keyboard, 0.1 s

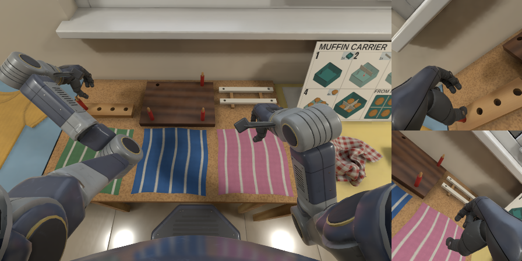R 177 468 267, 0 100 0, 1 0 100, 23, tips 15 20 125, 15 74 125, 6 44 74, -10 40 66, -21 39 60. L -399 498 457, 0 100 6, 2 6 -100, 36, tips 15 -21 124, 24 -72 125, 6 -72 125, -10 -40 66, -21 -39 59. Base. Head 0 60. Camera 622, 0 87 50, 100 0 0

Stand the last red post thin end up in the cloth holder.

L> a15 s4
